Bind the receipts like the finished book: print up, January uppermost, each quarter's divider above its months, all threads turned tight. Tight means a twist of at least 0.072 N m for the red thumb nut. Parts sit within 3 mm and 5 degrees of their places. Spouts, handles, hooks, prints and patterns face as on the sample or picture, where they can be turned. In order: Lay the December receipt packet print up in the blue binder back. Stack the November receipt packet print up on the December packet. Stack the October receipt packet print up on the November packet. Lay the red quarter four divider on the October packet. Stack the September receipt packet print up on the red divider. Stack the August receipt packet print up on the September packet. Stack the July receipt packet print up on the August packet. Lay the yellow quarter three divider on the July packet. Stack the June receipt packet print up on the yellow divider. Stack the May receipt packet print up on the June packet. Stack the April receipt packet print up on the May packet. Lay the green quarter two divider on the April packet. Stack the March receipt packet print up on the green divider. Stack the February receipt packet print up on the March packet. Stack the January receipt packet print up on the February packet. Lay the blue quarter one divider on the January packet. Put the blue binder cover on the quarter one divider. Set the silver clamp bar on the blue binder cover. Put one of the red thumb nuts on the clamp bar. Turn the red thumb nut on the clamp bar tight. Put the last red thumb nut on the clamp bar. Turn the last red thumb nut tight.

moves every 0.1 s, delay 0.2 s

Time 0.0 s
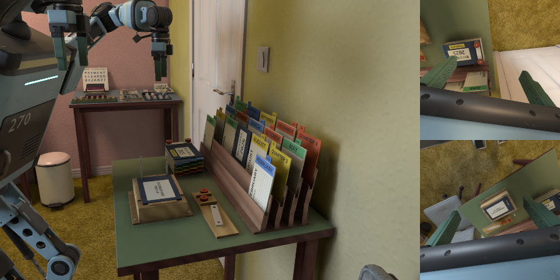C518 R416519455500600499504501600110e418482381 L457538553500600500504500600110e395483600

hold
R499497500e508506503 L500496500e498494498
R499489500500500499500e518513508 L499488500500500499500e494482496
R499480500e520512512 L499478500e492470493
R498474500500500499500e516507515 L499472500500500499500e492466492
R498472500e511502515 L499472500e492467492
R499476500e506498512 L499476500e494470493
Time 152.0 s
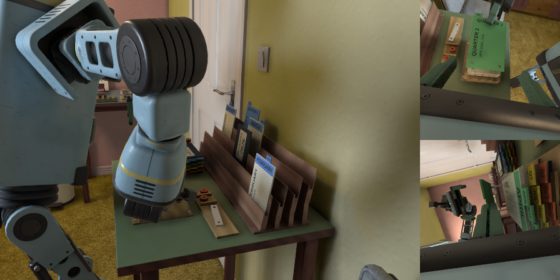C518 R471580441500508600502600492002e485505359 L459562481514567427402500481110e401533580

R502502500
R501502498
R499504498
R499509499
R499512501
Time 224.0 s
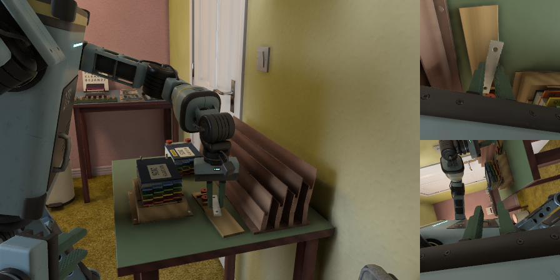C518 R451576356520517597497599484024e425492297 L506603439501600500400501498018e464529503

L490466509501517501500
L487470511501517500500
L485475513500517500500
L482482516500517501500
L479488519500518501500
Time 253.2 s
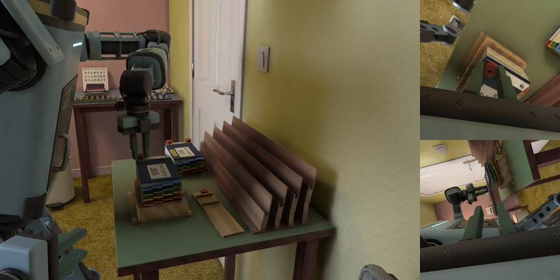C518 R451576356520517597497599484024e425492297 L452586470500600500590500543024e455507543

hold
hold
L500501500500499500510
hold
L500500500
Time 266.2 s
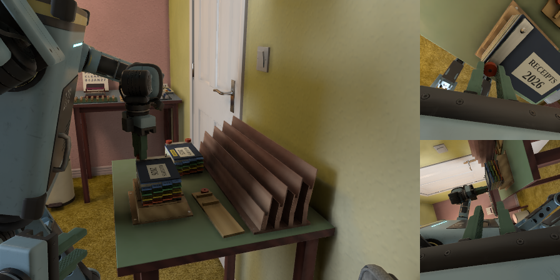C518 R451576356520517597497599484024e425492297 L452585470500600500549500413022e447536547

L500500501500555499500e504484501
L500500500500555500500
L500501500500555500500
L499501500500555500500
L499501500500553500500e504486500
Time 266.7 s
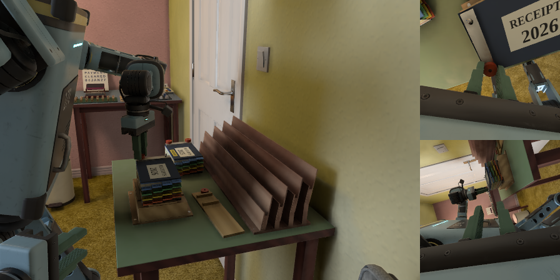C518 R451576356520517597497599484024e425492297 L452585470500600500451500413022e449529547

L499501500500541500500
L499501500500528500500
L499500500500521500500
L499501500500519501500
L499501500500519501500
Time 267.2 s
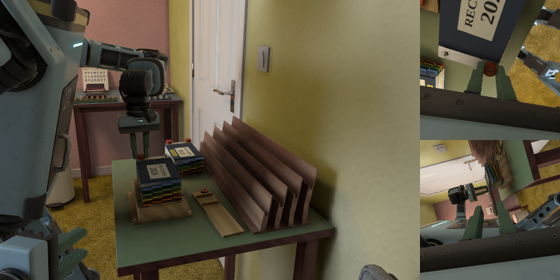C518 R451576356520517597497599484024e425492297 L452585470501600501405501470022e451524547

L499501500499519500500
L499501500499519500500
L499501500500519501500
L499501500500519501500
L499501500500519500500
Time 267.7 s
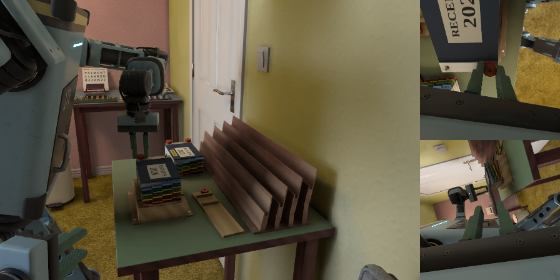C518 R451576356520517597497599484024e425492297 L452585470501600500400501503022e451522547

L499501500500519500500
L499501500500521501500e501493500
L499501500500533501500
L499501500500547500500
L499501500500553501500
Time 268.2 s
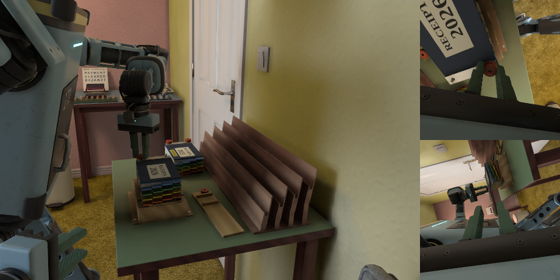C518 R451576356520517597497599484024e425492297 L452585470500600500409500541022e452519546

L499501500500553501500e503488498
L499501500500542500500
L499501501500528500500
L499501501500521501500
L499501501500519501500
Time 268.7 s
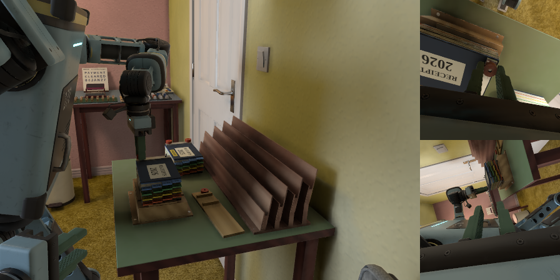C518 R451576356520517597497599484024e425492297 L452585470501600500470500595022e453514546

L499501501500519500500
L499501501500520500500
L499501501500520500500
L499501501500519500500
L499501501500520501500
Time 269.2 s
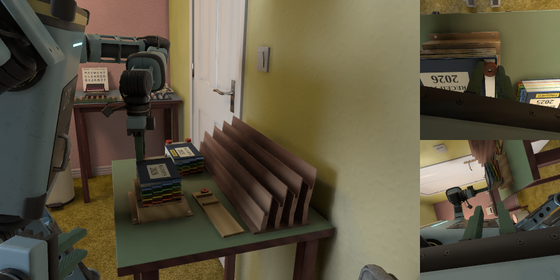C518 R451576356520517597497599484024e425492297 L452585470500600500504500600022e453512545

L499501501500520501500
L499501501500520500500
L500500500500497500500
L500500500
hold
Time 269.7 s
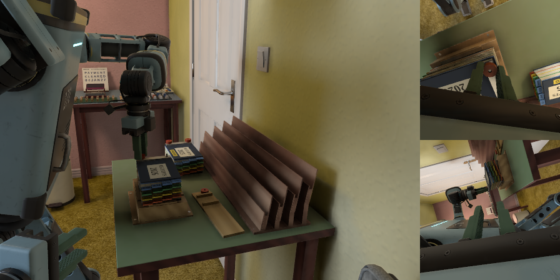C518 R451576356520517597497599484024e425492297 L452585470500600500532500595023e454512545

hold
hold
L500500500500514500500
L500500500500529500500
L500500500500537500500
L500500500500535500500e502491498
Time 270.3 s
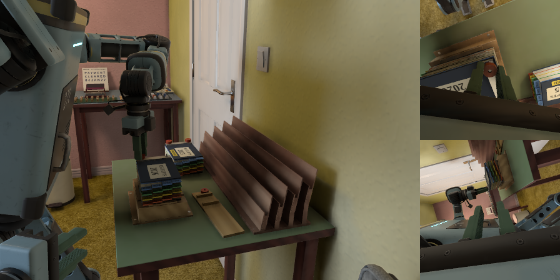C518 R451576356520517597497599484024e425492297 L452585470500600500536500593023e454511545

L500500500500522500500
L500500500500509500500
hold
hold
L499500500500522500500
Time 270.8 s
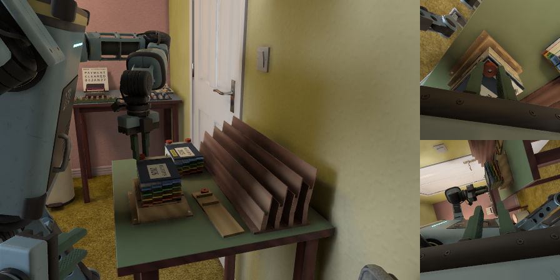C518 R451576356520517597497599484024e425492297 L452585470500600500569500573023e454509544

L499500500500540500500
L500500499500530500500
L500500499
hold
hold
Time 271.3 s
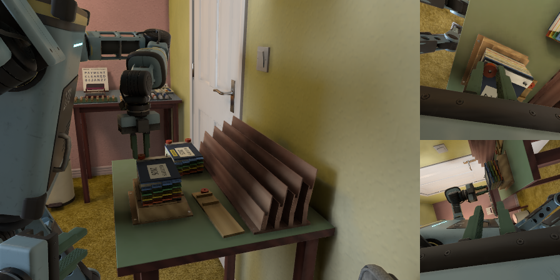C518 R451576356520517597497599484024e425492297 L452585470500600500590499543023e454507544

L499500499499503500517
hold
L500500500
hold
L500497500500495500500
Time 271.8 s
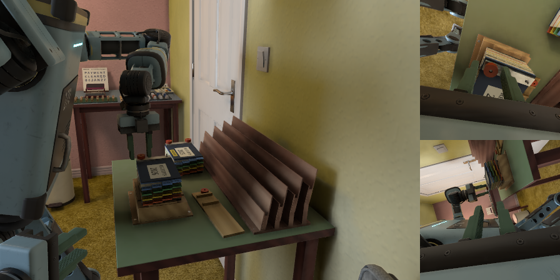C518 R451576356520517597497599484024e425492297 L452585470500600500591500541039e454507544

L500492500500485500500
L501486500500472500500e498492501
L502481500500459501500
L512484500500452501500
L528493500500450500500
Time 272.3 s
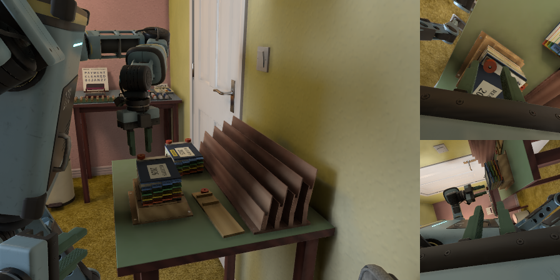C518 R451576356520517597497599484024e425492297 L452579470500600500567500574039e453504545

L539499500500450500500
L543502500500451500500e503503496
L543504500500451500500e505503493
L542507500500451500500e505506492
L540513500500450500500e506511491
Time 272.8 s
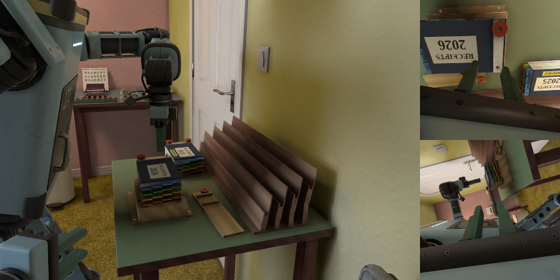C518 R451576356520517597497599484024e425492297 L472579470500600500478500598039e455506543

L538518500500450499500e506514489
L533526500500450499500e506518488
L528531500500450499500e505520488
L523537500500451500500
L519539500500451500500
